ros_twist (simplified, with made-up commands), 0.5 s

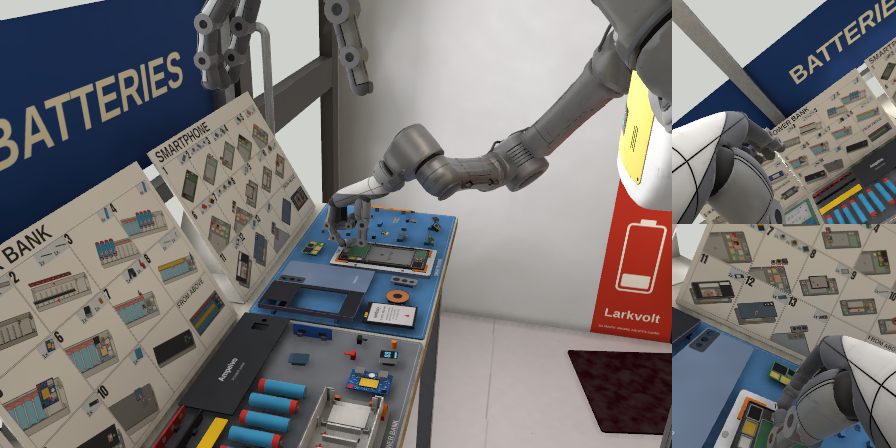R 590 -57 888, 6 17 -98, 99 -11 5, 0, tips 18 42 122, 19 59 125, 7 47 73, -11 44 64. L 483 506 1346, 0 0 -100, -100 0 0, 104, tips 9 10 133, 25 -112 135, 6 -113 135, -11 -113 131. Base. Camera 299 1016 1464, 25 -87 -43, -96 -27 -1

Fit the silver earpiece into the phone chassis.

right_twist: {linear: {x: -0.001, y: 0.000, z: -0.015}, angular: {x: 0.00, y: 0.00, z: 0.00}}
right_gripper: {position: 0.000}
right_thumb: {thumb_x: 0.000, thumb_y: 0.000, thumb_z: 0.000}
right_index: {index_x: 0.000, index_y: 0.000, index_z: 0.000}
right_middle: {middle_x: 0.000, middle_y: 0.000, middle_z: 0.000}
right_ring: {ring_x: 0.000, ring_y: 0.000, ring_z: 0.000}
left_twist: {linear: {x: 0.000, y: 0.000, z: 0.000}, angular: {x: 0.00, y: 0.00, z: 0.00}}
left_gripper: {position: 0.104}
left_thumb: {thumb_x: 0.000, thumb_y: 0.000, thumb_z: 0.000}
left_index: {index_x: 0.000, index_y: 0.000, index_z: 0.000}
left_middle: {middle_x: 0.000, middle_y: 0.000, middle_z: 0.000}
left_ring: {ring_x: 0.000, ring_y: 0.000, ring_z: 0.000}
cmd_vel: {linear: {x: 0.000, y: 0.000}, angular: {z: 0.000}}
